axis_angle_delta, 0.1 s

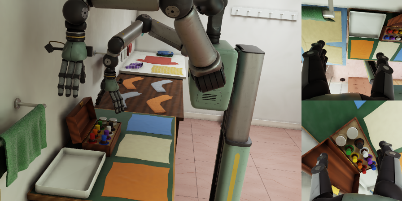R 517 -82 168, 1 1 -100, -88 47 0, 126, tips 0 -75 146, 23 75 146, 0 73 147, -23 75 147. L 522 425 423, 0 0 -100, 0 -100 0, 126, tips 0 76 145, 23 -74 147, 0 -74 147, -23 -74 147. Base. Camera 208 1389 733, 6 -94 -33, -99 -9 8

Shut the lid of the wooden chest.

right position: 0.0 0.0 0.1; thumb: 0.0 0.1 -0.1; index: 0.0 -0.2 0.0; middle: 0.0 -0.1 0.0; ring: 0.0 -0.3 0.0
left position: 0.0 0.0 0.0; rotation: 0.69 -0.70 0.17 0.1
base: 0.0 0.0 0.0
